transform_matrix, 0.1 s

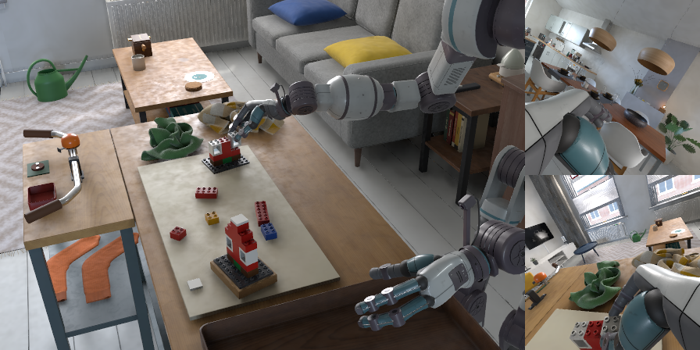R 362 -805 106, 76 -20 -62, -28 -96 -4, 14, tips 22 33 153, 23 79 155, 9 55 79. L 762 120 287, 57 -72 -39, -82 -53 -22, 119, tips 21 14 152, 30 -130 154, 6 -130 154. Base. Camera 1413 649 1030, -53 -67 -52, -77 64 -4
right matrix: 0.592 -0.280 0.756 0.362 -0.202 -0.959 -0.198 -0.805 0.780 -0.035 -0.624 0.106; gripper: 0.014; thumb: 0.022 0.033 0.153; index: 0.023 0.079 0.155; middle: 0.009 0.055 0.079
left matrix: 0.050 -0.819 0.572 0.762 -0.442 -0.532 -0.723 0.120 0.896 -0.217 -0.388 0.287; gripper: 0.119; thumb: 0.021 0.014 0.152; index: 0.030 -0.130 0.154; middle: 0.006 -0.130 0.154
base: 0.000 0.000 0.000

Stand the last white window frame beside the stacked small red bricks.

right matrix: 0.592 -0.280 0.756 0.364 -0.201 -0.959 -0.198 -0.805 0.781 -0.035 -0.624 0.106; gripper: 0.000; thumb: 0.023 0.045 0.151; index: 0.025 0.068 0.152
left thumb: 0.021 0.013 0.152
